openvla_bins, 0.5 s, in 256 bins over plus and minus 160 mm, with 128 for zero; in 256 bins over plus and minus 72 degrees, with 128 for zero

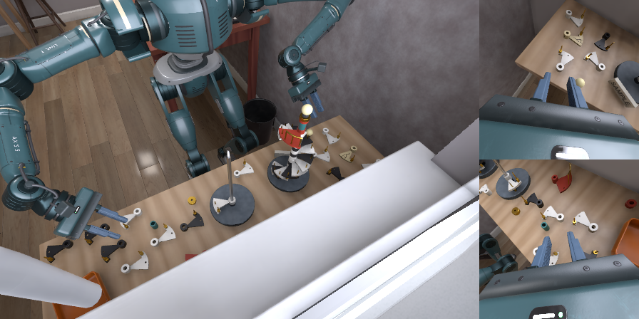R -311 174 620, 71 49 51, -18 82 -55, 32. L 272 -169 855, 52 80 28, -69 60 -41, 33. Base. Camera 677, -1 -57 -82

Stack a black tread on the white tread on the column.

88 146 120 127 119 114 75 128 128 128 128 128 128 75 128 128 128
